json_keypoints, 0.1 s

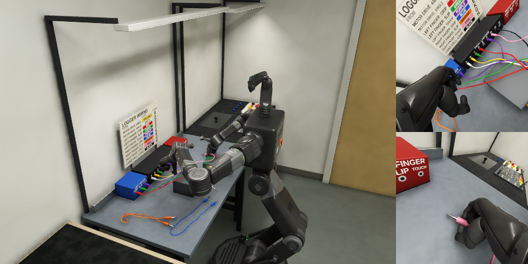R 440 -312 816, 29 9 -95, 29 -96 0, 6, tips 18 31 106, 19 61 107, 6 43 74, -10 40 66, -21 39 59. L 444 243 999, 0 0 -100, -94 35 0, 17, tips 16 -25 106, 17 -69 107, 6 -44 75, -10 -40 66, -22 -39 60. Base. Camera -284 1542 1947, 36 -83 -43, -92 -39 -1
{"right": {"points": [405.1, -322.6, 929.7, 436.6, -299.4, 815.5, 444.3, -324.4, 815.5], "thumb": [17.7, 31.1, 105.6], "index": [18.5, 61.0, 106.9], "middle": [6.3, 43.5, 73.8], "ring": [-9.9, 40.3, 65.6], "little": [-21.3, 39.1, 59.2]}, "left": {"points": [444.4, 243.4, 1119.0, 427.2, 249.8, 999.0, 461.8, 236.9, 999.0], "thumb": [16.5, -24.5, 106.2], "index": [17.0, -69.0, 107.5], "middle": [6.0, -43.9, 74.6], "ring": [-9.7, -40.5, 66.4], "little": [-21.5, -39.2, 60.0]}, "base": [0.0, 0.0, 0.000]}

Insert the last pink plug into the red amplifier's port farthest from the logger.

{"right": {"points": [405.2, -322.6, 929.5, 437.6, -302.4, 815.3, 443.5, -321.5, 815.4], "thumb": [20.2, 52.0, 94.3], "index": [22.6, 41.6, 95.1], "middle": [6.3, 43.5, 71.0], "ring": [-10.0, 40.2, 63.3], "little": [-20.6, 39.1, 57.0]}, "left": {"points": [444.3, 243.3, 1119.0, 427.3, 249.6, 999.0, 461.6, 236.9, 999.0], "thumb": [16.9, -25.3, 105.8], "index": [17.1, -68.3, 107.5], "middle": [6.0, -43.4, 74.4], "ring": [-9.8, -40.1, 66.1], "little": [-21.2, -39.2, 60.3]}, "base": [-0.1, 0.0, 0.000]}
